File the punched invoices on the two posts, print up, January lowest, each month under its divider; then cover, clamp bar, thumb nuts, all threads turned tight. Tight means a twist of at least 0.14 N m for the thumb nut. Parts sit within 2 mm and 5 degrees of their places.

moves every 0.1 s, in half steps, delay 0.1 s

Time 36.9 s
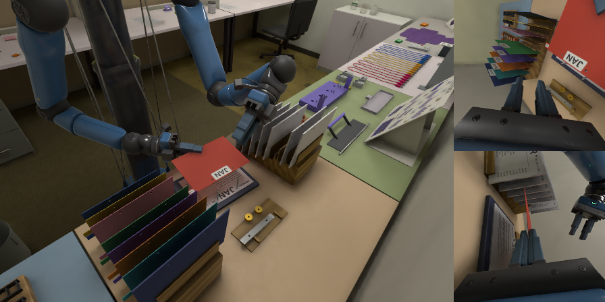C543 R486639398600502493502400499004e353624429 L513604371452559435537581546025e498617456

hold
R500500500 L500500500
L500500500500500500500
hold
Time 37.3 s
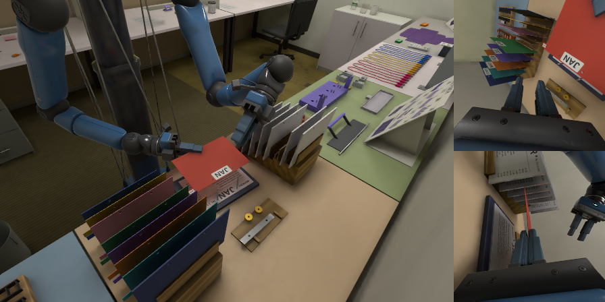C543 R486639398600502493502400499004e353624429 L512605371454562436536579550025e497618456

R503500499
R506502494 L500498500
R514504483
R521506473
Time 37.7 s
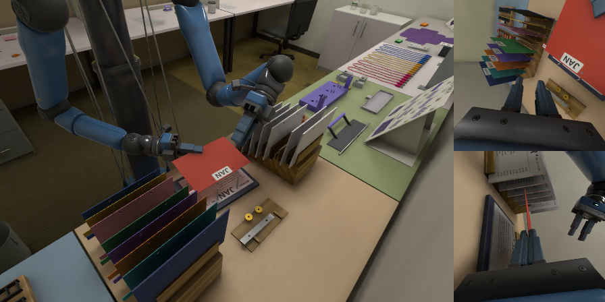C543 R487639397600502493502400499004e354624429 L512605371454562436536579550025e497617456

R518506474
R511504485
R504506495498500499500
R501512498
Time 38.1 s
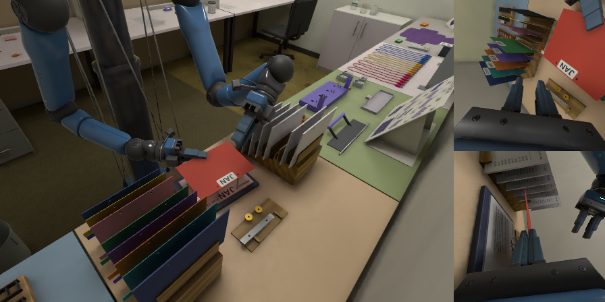C543 R491640392600502493502400499004e360626429 L513605371454562436536579550025e497617456

R500518500502500501500
R500520500503500503500
R500522500505500504500
R500522500506500506500
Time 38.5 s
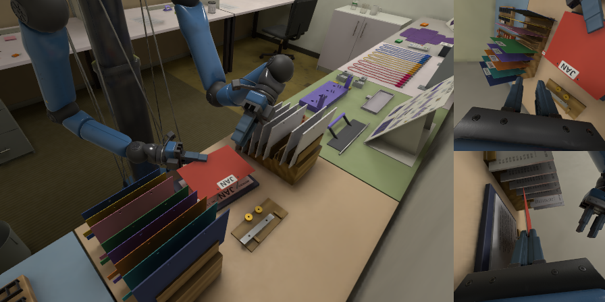C543 R491644392600502493502400499004e361626429 L512605371454562436536579550025e497617456

R500520500508500507500
R500516500508500507500
R500512500506500506500
R500506500505500504500
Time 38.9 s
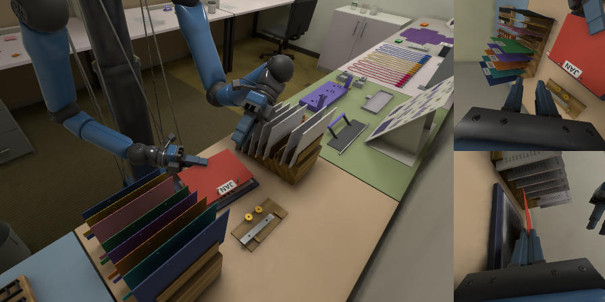C543 R491648392599507493507400493004e361627428 L512605371454562436536579550025e497617456

R500502500503500503532
hold
hold
hold
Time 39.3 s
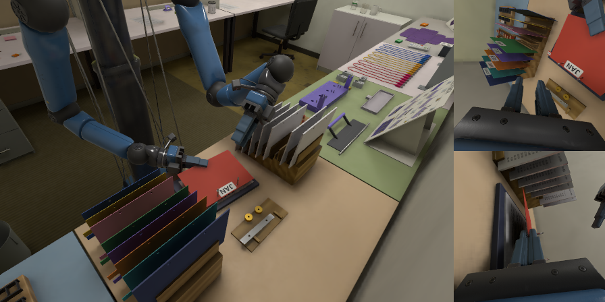C543 R491649392599510493510401490004e362627428 L512605371454562436536579550025e497617456

hold
hold
hold
hold
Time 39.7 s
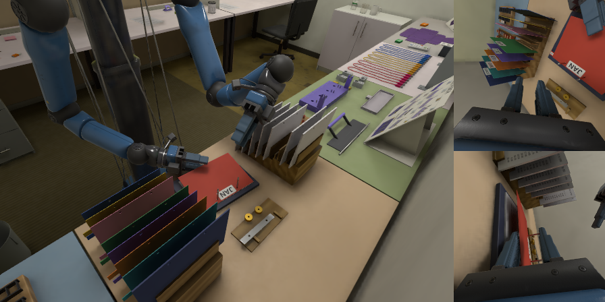C543 R491649392599510493510401491036e361627428 L512605371454562436536579550025e497617456

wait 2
R483498501 L501498509497498501506
R463496503 L503496524495496503500
R450494505501498498500 L507494550488492505500
R446490506501496498500 L512490577483488507500
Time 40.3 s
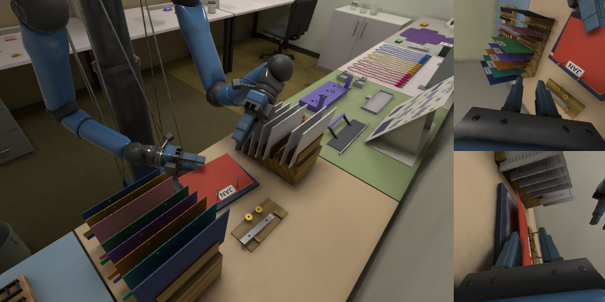C543 R487649392599510493510401490037e359625431 L513604373454560434535580549025e497619458

R465478506496496499500 L513488592478484510500
R492464506490494497484 L515488595476484509500
R511440512483490495500 L516488597476484509500
R523418520475486492500 L518488596477484512500
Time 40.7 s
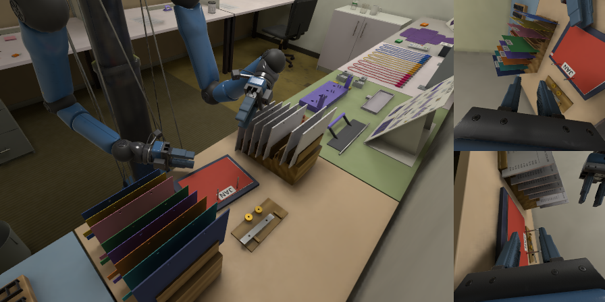C543 R480644393600509497508401494036e355623437 L516602392459546421525589539031e490626474

R535408530471482491500 L517488595477484512500
R543408538471480491500 L517488595478486510500
R545412543469482491500 L517488595476486509500
R545422543469482491500 L518486596476484509500
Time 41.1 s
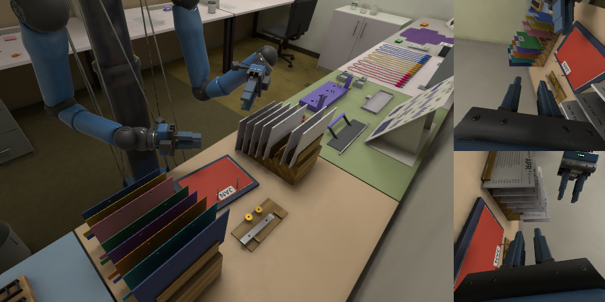C543 R487625399600503508502401515020e358625433 L519599413467528410513596525031e478631487

R546446541469482491500 L518486598478484510500
R549472538469480491500 L518488598478484510500
R552490535470480489500 L517490587478486510500
R555498532469482491500 L513492571483490507500
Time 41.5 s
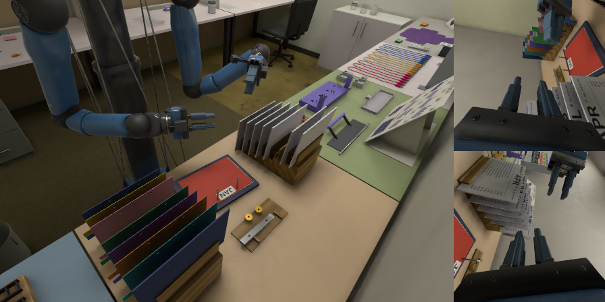C543 R497613409598499522491408538020e367629425 L523596435477510403504600509031e467632492

R558500529469482491500 L508496542490494505500
R555500525471480491500 L505498516
R544500514471480491500 L503500503
R532502504469482491500 L500500500500500500500
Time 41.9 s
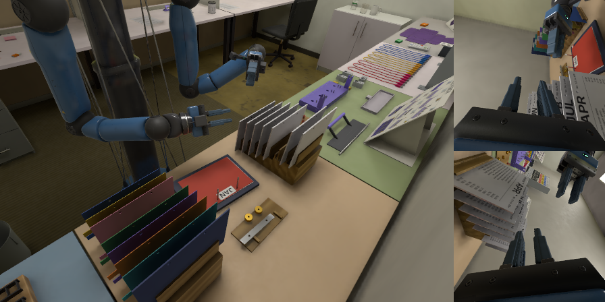C543 R509613415593498536477420555020e381631419 L525595445483500402500600500031e465632492

R523502494469482491500
R516500488469482492500
R515500486469482492500
R517502486469482491500
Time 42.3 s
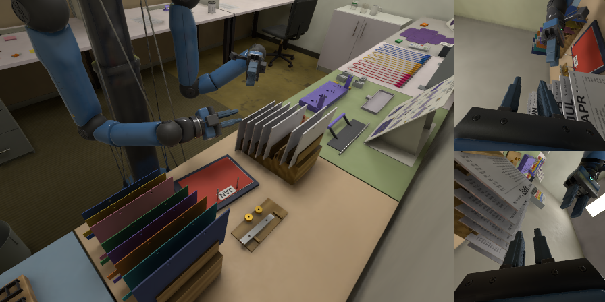C543 R515613415587502549463437568020e392632415 L525595445483500402500600500031e465632492

R517502486469482491500
R515502486469482491500
R515502486469482491500
R515504486469482491500
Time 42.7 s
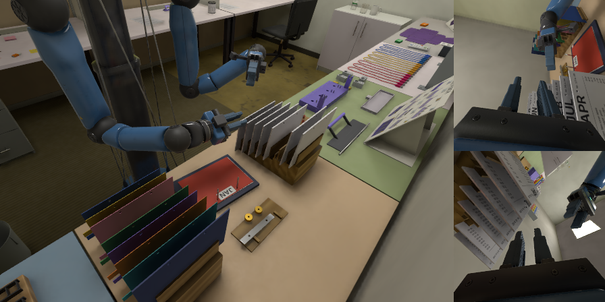C543 R519614412580508560449457574020e402630410 L525595445483500402500600500031e465632492

R515510486469482492500
R515516484469482492500
R514522483471482491500
R512524487473482492500
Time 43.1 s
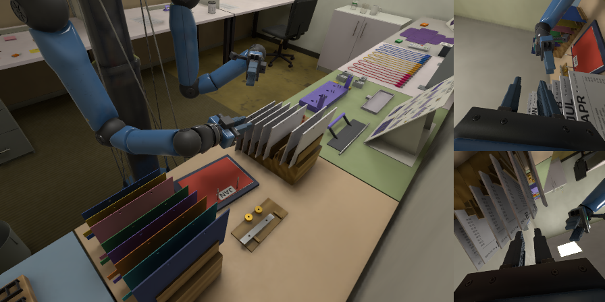C543 R522616408572518567436479574020e412628404 L525595445483500402500600500031e465632492

R509516492479488493500
R504508495487494496500
R501504498
hold
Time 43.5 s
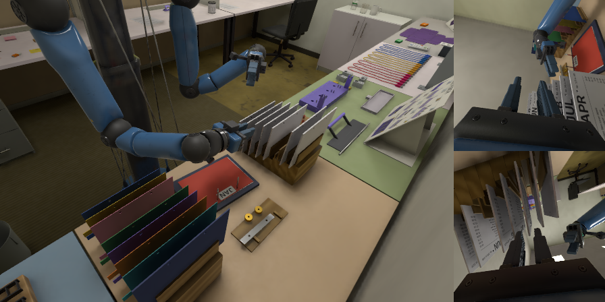C543 R524620406566525571428494569020e417626401 L525595445483500402500600500031e465632492

hold
hold
R508502507
R517506518
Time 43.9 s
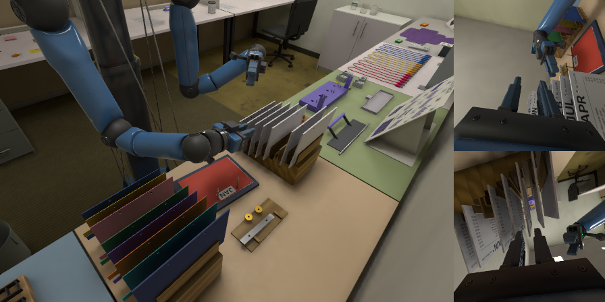C543 R525620406566526571428494569020e417626401 L525595445483500402500600500031e465632492

R535512536
R545516550
R538516541
R522510524
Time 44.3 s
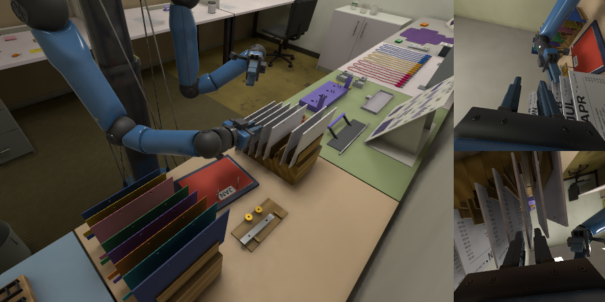C543 R532623415566525571428494569020e421625402 L525595445483500402500600500031e465632492

R509502511
R501500503
hold
R500500500500500500479
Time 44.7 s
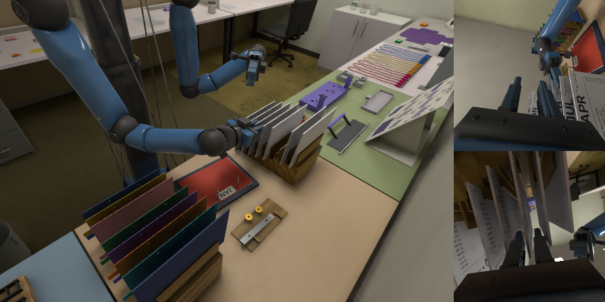C543 R534624417566526571428494569020e422624403 L525595445483500402500600500031e465632492

hold
R500498500
hold
hold
hold
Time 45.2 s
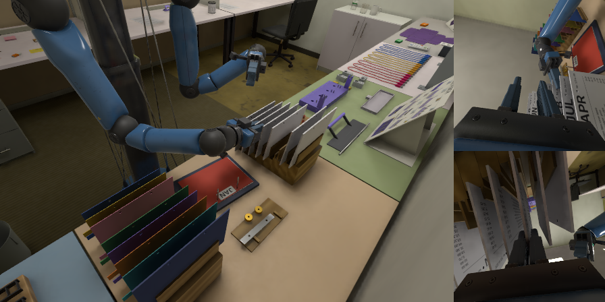C543 R534624417566526571428494569008e422624403 L525595445483500402500600500031e465632492

hold
hold
R499490497
R497476495
R494446492
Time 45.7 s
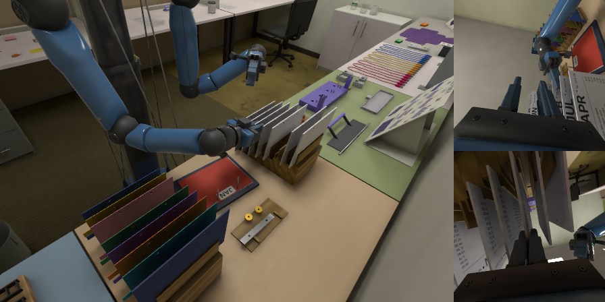C543 R534623417566526571428494569008e422624403 L525595445483500402500600500031e465632492

R493418487
R492402485
R492398485
R491404482502500501500
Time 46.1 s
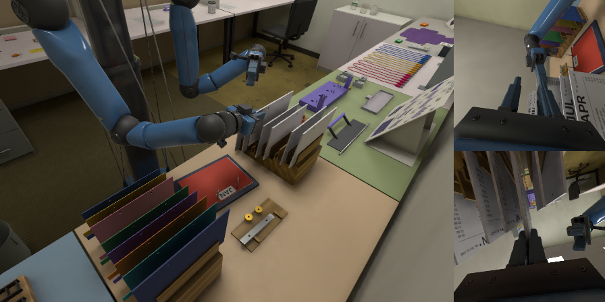C543 R533607414566526570428494569008e426622401 L525595445483500402500600500031e465632492

R489414480505500504500
R487442473512500510500
R483470466521502515500
R481488459525504520500
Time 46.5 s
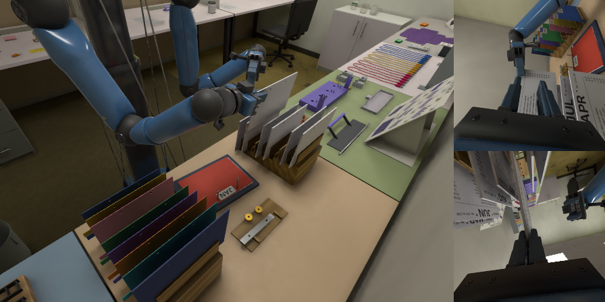C543 R531590409565526571429488569008e432618396 L525595445483500402500600500031e465632492

R478494456528504523500
R476496455528504523500
R476496455528504523500
R479496454528504523500
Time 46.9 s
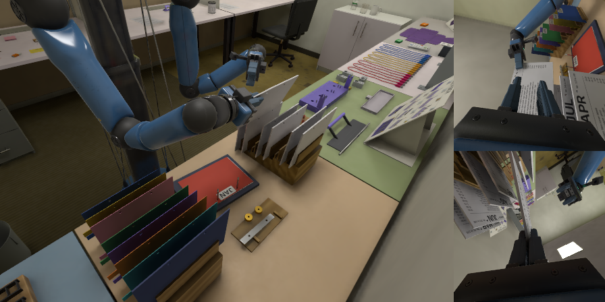C543 R526588399563522574435463566008e431617391 L525595445483500402500600500031e465632492

R479496454528504523500 L499500497498500499500
R477496453528504523500 L496504486493500496500
R477496453528504525500 L491508468487500494500
R477496453528504525500 L483512447478500489500
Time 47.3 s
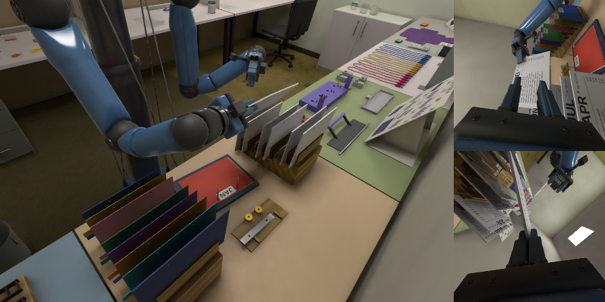C543 R521587389562518577447438557008e429616386 L524596444482498402501600498031e463632492

R478496456526504523500 L478516430471500487500
R480498458526504523500 L475520425467498486500
R483496466528504523500 L476520428467498484500
R492496479528504523500 L483516440474498488500
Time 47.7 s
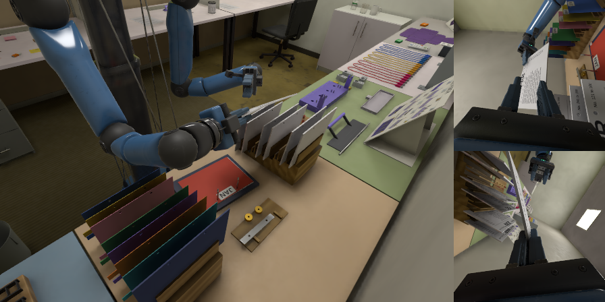C543 R516587379561514578462419544008e428615381 L520599430481480404511597478031e454631493

R496496492525502520500 L488512457481500492500
R500498500518502516500 L493506477489500495500
R500498500512502510500 L498502493
hold
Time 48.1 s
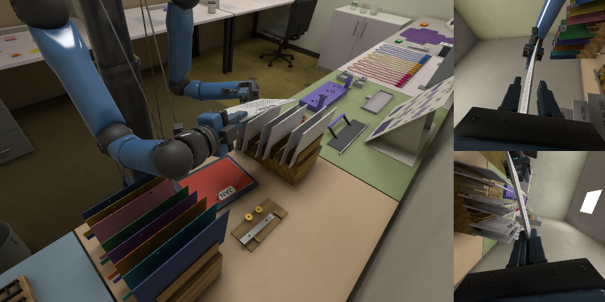C543 R515586376561509579477407529008e427615379 L517602420480467408518591463031e453631496

hold
hold
L497496489
L493490475
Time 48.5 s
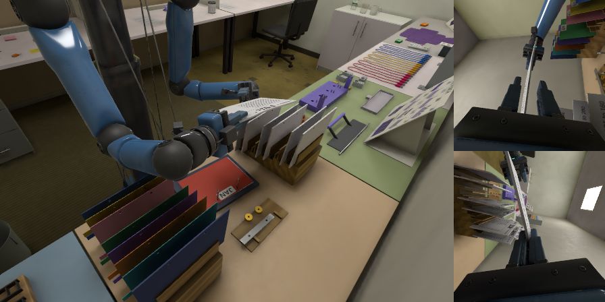C543 R515586376561509579479406527008e427615379 L517602419480467408518591463031e453631496

L488482452
L484478436502500501500
L487480446
L494488467
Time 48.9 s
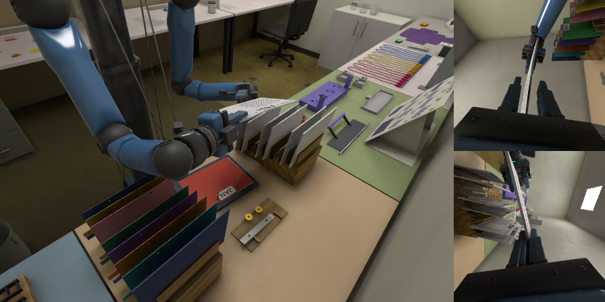C543 R515586376561509579479406527008e427615380 L515598408480468408518592464031e455631497

R499500502502500501500 L498494487
L499498497
R499498502
L500500500500500500468
hold
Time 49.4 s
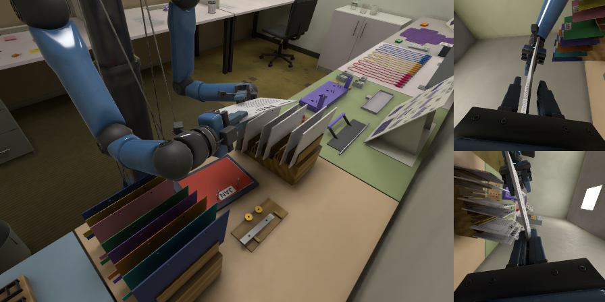C543 R515586376561509579479406527008e427615380 L514597405480468408518592464031e457631497

hold
hold
hold
hold
